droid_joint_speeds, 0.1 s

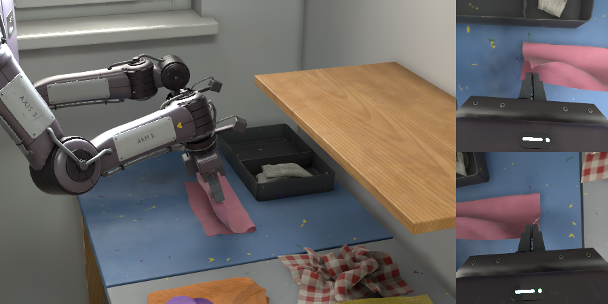R joints 27 4 -41 76 -50 -73 85, 515 29 92, 28 7 -96, 10 -99 -4, 2. L joints -1 -1 2 100 4 -84 0, 497 243 92, 25 1 -97, 9 -100 2, 2. Torso joints 843. Base. Camera 299 -1371 845, 15 90 -42, 99 -16 1

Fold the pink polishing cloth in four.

[0.18, -0.01, -0.18, -0.05, 0.18, -0.03, -0.02, 0.95, 0.16, 0.04, -0.02, -0.06, -0.04, -0.02, -0.04, 1.00, 0.000, 0.000, 0.000, 0.00]
